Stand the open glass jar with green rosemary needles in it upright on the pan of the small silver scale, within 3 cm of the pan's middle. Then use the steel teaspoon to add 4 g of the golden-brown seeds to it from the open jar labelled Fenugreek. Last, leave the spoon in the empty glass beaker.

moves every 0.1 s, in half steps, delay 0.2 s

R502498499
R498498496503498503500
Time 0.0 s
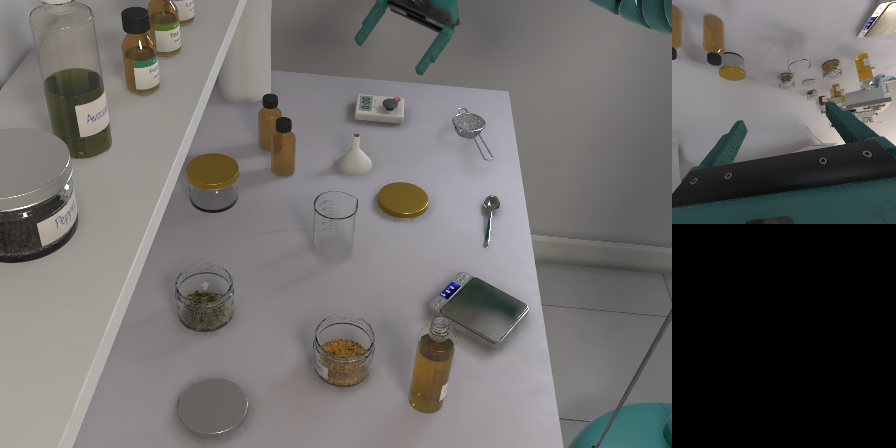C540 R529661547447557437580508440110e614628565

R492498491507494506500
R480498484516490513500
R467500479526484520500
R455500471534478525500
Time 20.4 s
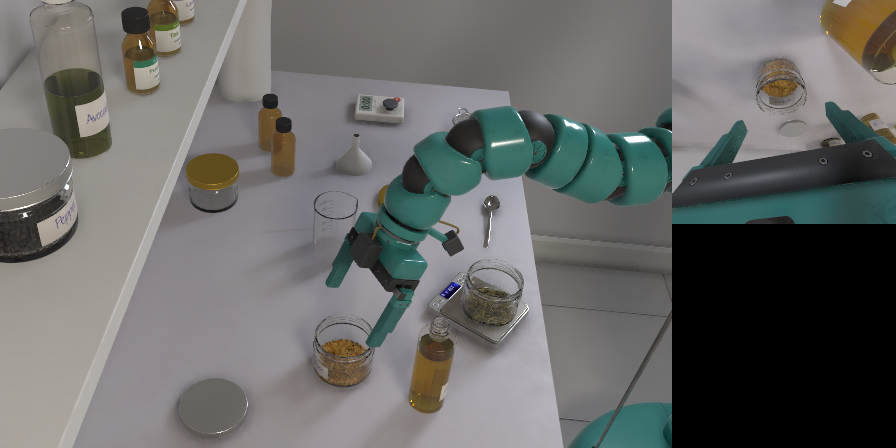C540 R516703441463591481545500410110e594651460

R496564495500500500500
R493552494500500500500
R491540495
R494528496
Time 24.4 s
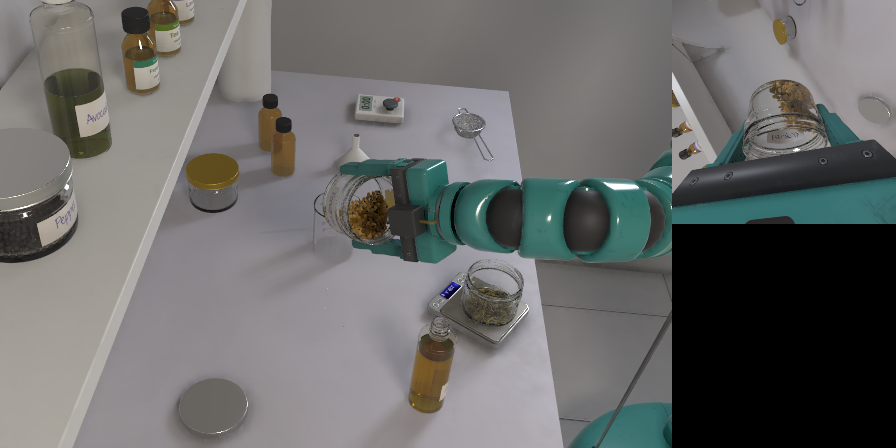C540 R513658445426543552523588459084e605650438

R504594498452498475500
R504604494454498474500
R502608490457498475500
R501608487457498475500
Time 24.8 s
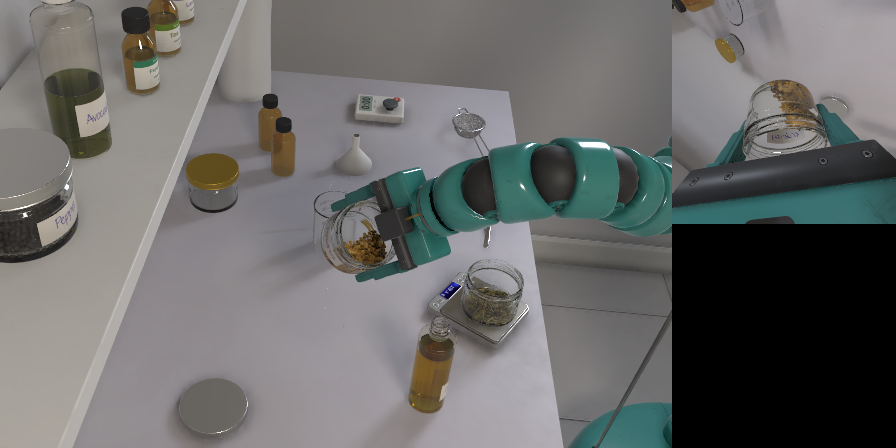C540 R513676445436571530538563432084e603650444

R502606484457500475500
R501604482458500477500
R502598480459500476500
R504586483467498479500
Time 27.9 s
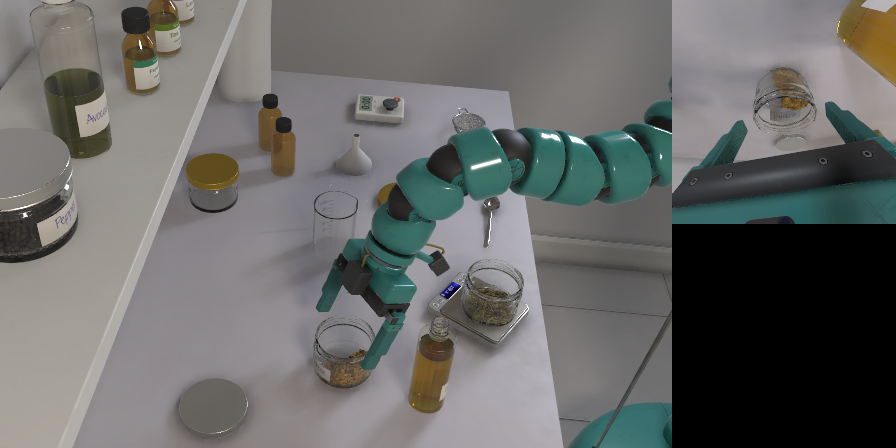C540 R514711441466592480553501415110e591653462

R492440558524448501500
R492442558526446500500
R491444560526446500500
R491442560527446502500
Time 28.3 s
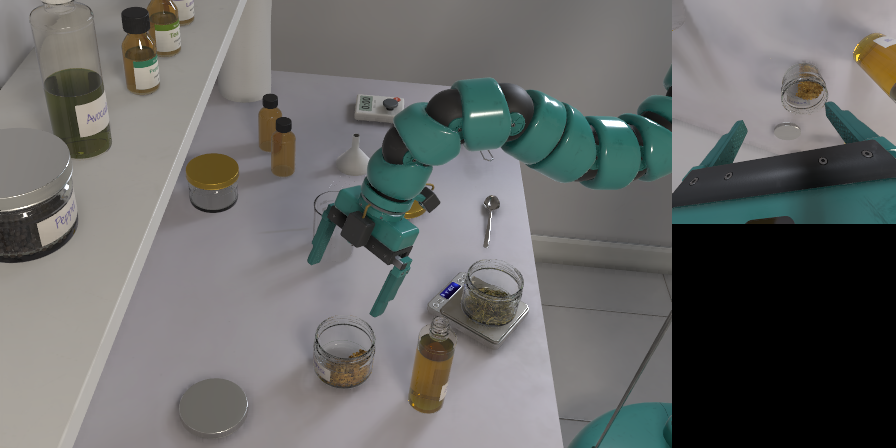C540 R513696451470594484575513435110e586647466

R496450558524450501500
R504466550519454498500e475478524
R506474550518456497500e486472497
R512476554519454494500e491460478
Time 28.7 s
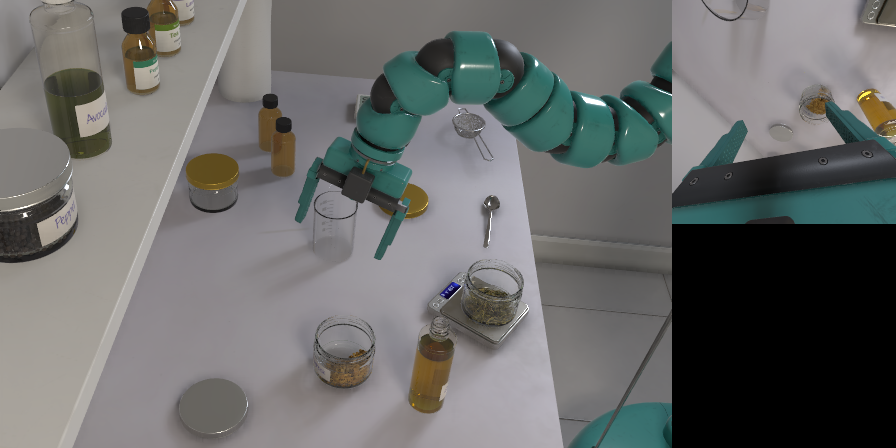C540 R511685464474596491593523471110e579642473

R516474558519448494500e493454479
R516474563520446496500e493456490
R517476565522444495495e494464501
R518478564522444495500e494470507
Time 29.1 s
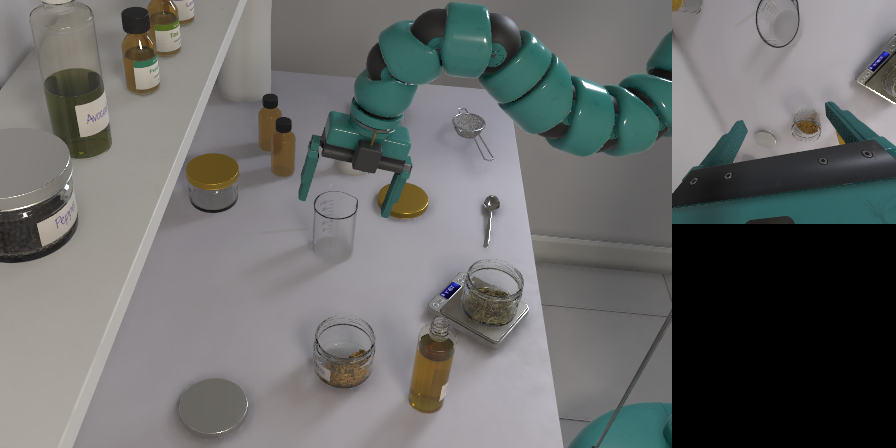C540 R512680475479598495597521508110e577635471

R522480562521444493477e495474509
R529486557518444492500e501480508
R536492554518444490460e504486505
R542498552517446488477
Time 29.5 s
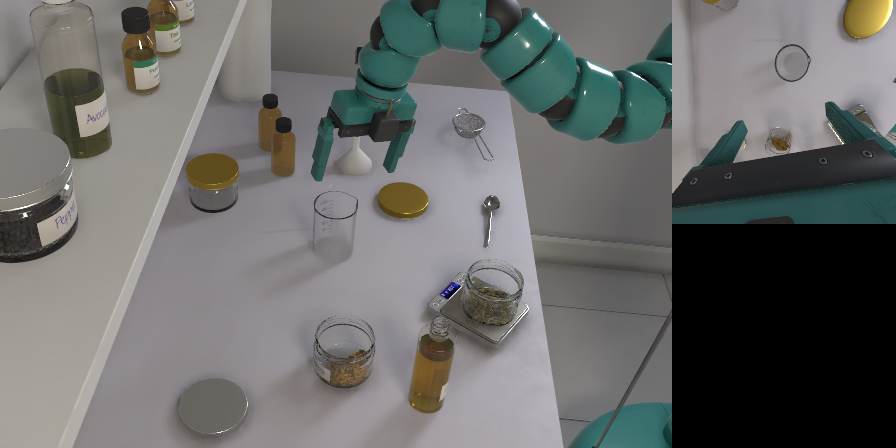C540 R516676489483599502586514549109e577628471

R543500551517446488474
R543502551517444488500
R543502551517444488486e514490496
R546504548514444487500e515492494
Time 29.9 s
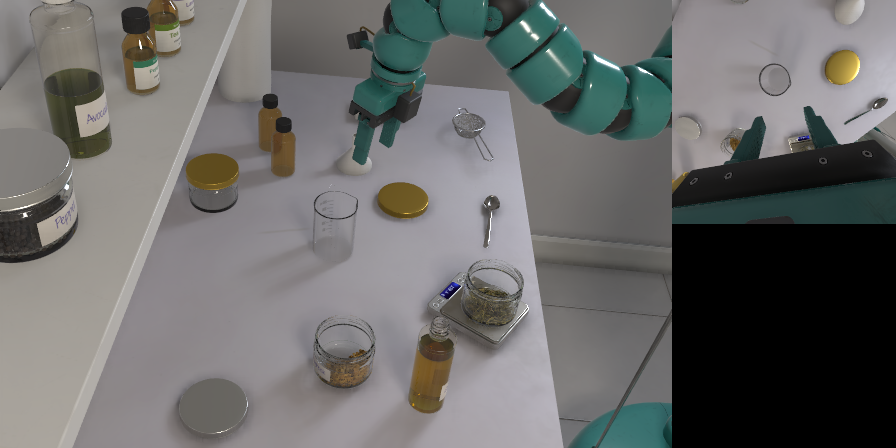C540 R524675500488599508560501580044e579626472

R550506542513444486500e516500497
R555514537514444483500
R559520531513444484500
R562522528512444482500e527520491
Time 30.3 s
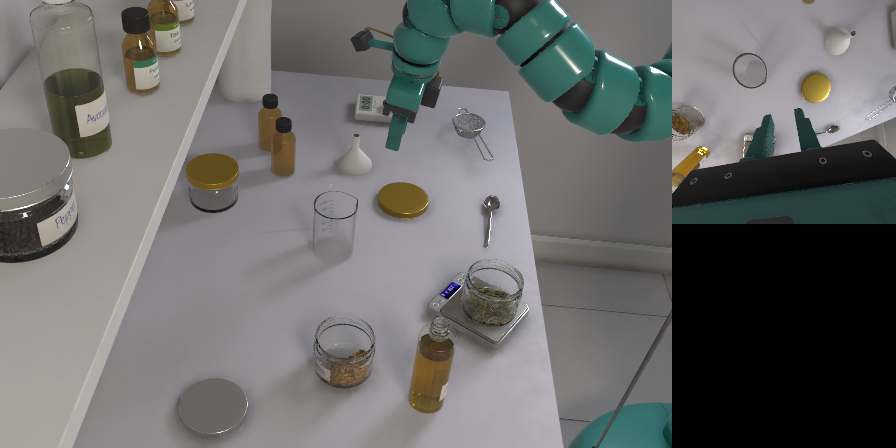C540 R533676510492599514522488597030e582625471

R562522528512446482500e529512487
R561524526512446482500e531516487
R562528524511444480500e534526488
R562534517511444480500e536532487
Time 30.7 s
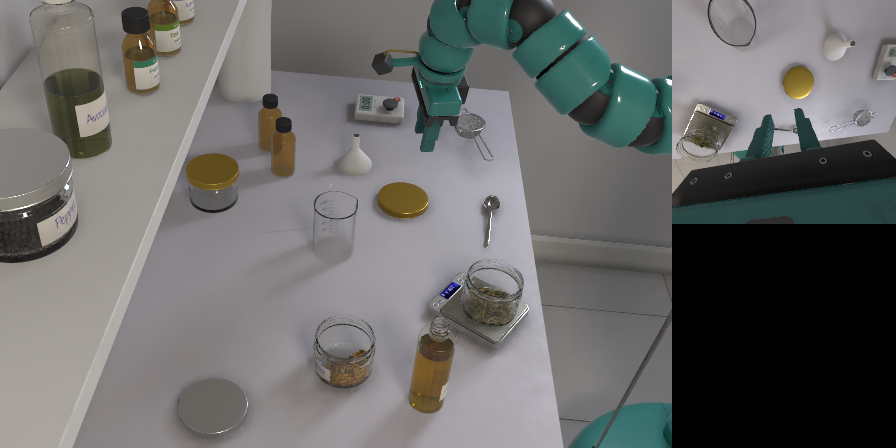C540 R545681517497598520480479596030e588629468

R562538513508446479500
R564548508508446477500
R564554503507446475500
R563556499507446475500
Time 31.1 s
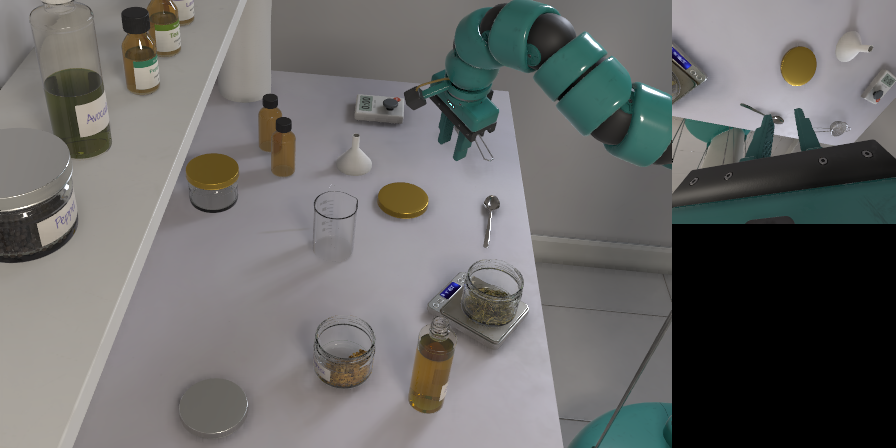C540 R558688521502596527441479578030e596635466

R563556499508448477500e555538485
R557550502506452478500
R555546501505456481500
R538532501505468485500
